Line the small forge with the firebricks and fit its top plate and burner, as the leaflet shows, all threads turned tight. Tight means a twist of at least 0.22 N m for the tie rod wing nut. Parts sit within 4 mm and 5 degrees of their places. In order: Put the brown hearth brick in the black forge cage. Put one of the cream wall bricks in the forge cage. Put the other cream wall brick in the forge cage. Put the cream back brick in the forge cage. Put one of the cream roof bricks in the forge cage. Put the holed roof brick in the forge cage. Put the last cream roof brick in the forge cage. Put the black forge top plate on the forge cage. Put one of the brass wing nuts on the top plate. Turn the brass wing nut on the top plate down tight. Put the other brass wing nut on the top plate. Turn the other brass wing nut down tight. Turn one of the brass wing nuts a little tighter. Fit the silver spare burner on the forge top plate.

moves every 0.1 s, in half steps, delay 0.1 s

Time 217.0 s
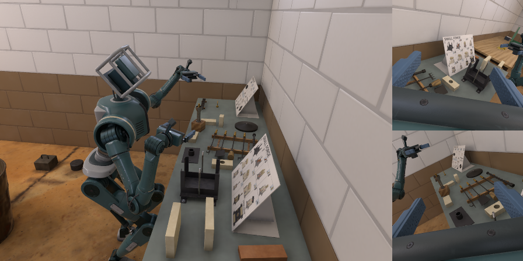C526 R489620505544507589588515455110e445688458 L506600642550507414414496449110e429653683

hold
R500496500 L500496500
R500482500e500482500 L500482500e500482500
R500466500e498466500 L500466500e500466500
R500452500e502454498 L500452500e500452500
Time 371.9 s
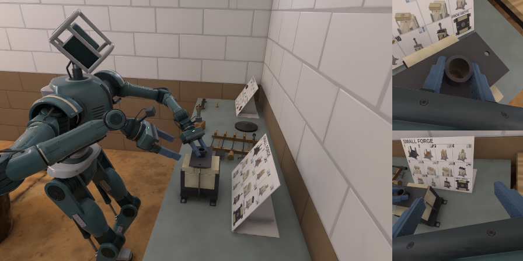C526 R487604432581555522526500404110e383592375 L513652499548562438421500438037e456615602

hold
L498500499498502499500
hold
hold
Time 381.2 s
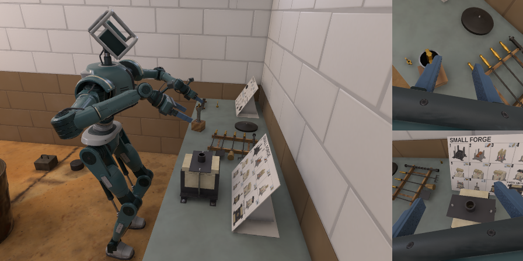C526 R496604503581554522526500403110e392592448 L512644665564566540554499416050e436606706

L487508608474458528500
L485510607473458525500
L484514600472456523500
L486526590469456521500
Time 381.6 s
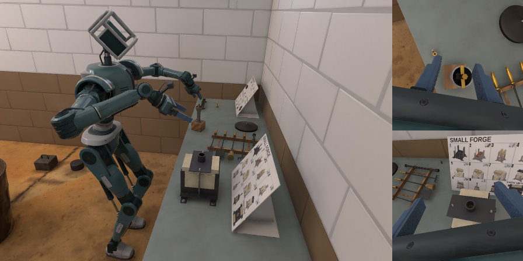C526 R496604504581554522526500403110e392592448 L509645687537583542576499435050e430601710

L488556567466458518500
L491584544466458513500
L491600529465458510500
L494602524465458509500
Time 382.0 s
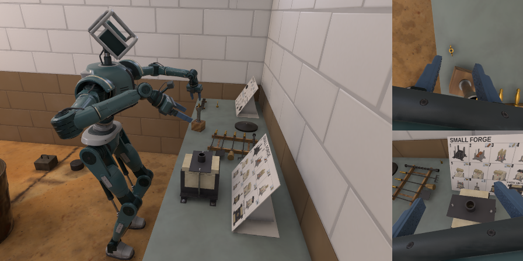C526 R495604504581554522526500403110e392592448 L507656702513595528593498463050e428601711

L493596521468460508500
L495584515473466507500
L497560512480476506500
L499538508488486503500e510508493
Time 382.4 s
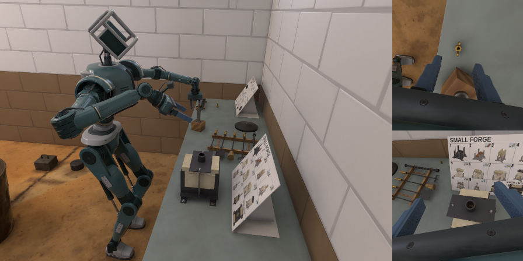C526 R496604504581554522526500403110e392592448 L505677706502600506600499492050e431607708

L500518504493492501500
hold
hold
hold
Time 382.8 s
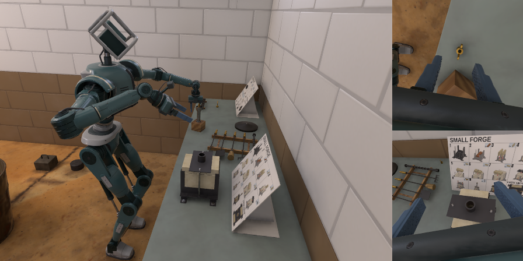C526 R496604504581554522526500403110e392592448 L505682707500600500600500500050e433608707

L502532496501502498491
L506564492501504498485
L507572490500504500500
L507560494500504500492
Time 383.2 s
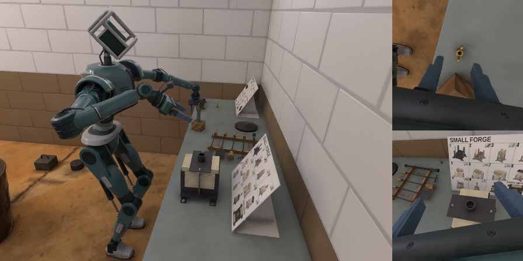C526 R495604504581554522526500403110e392592448 L506688706500600500600500498040e434611706

L503552497
L503546499
L501542498
L500534500501500498500
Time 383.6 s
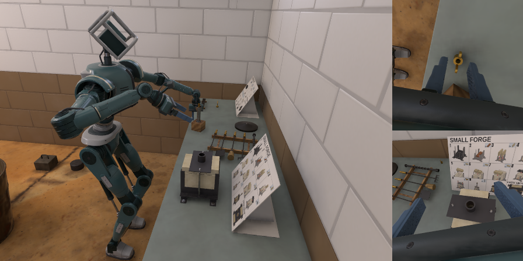C526 R496604504581554522526500403110e392592448 L507700705500600500600500496032e437617702

L500520500
L500506500500500500497
hold
hold
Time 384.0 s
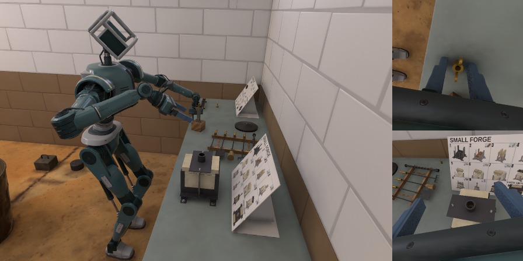C526 R496604504581554522526500403110e392592448 L507705705501600500600499496029e438619701

hold
hold
L499500502
L501500503498498499471
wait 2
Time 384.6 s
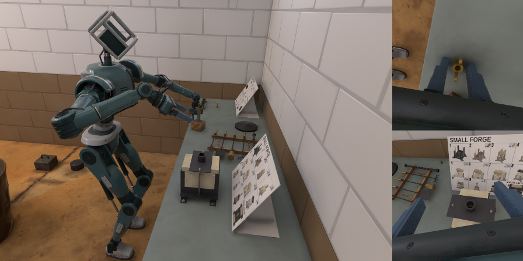C526 R496604504581554522526500403110e392592448 L507705706501600499600499497025e438619701

hold
hold
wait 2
L500488500
L500472500
